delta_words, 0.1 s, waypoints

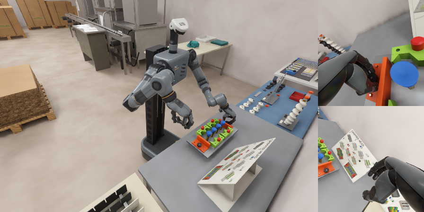R 115 487 509, 1 100 0, 88 -1 -48, 42, tips 17 18 123, 26 76 125, 6 76 125, -13 40 67. L 567 812 863, -1 100 -1, -97 -1 23, 26, tips 17 -23 124, 25 -65 125, 6 -65 125, -13 -40 67. Base. Camera 898, 1 61 79, 100 -2 0

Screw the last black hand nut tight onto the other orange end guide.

R down 1 tipaway 0 close 1t500500500i500500500m500500500r500500500 L left 1 near 1 close 15t500496499i499504500m500503500r500500500 B500500500
